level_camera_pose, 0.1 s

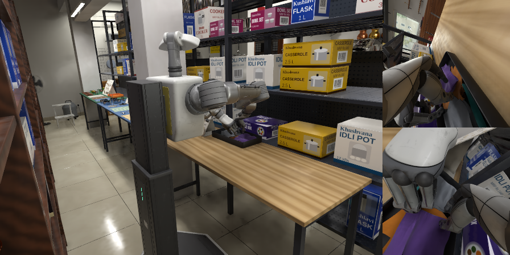R 328 538 1674, 12 99 1, -47 5 88, 17, tips 15 28 134, 17 74 135, 7 47 80, -11 43 71. L 265 536 1630, 45 86 23, -53 4 85, 17, tips 15 -28 134, 16 -74 136, 7 -47 80, -11 -43 72. Base. Camera 597, -2 28 96, 100 6 0
R582635668512599501453505588017t500500500i500500500m500500500r500500500 L566634657545586523447504585017t500500500i500500500m500500500r500500500 B500500500

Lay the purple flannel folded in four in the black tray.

R580633671509599504452501588016i499500500m500500499 L565632660543586526447501585016i500501500m500499500
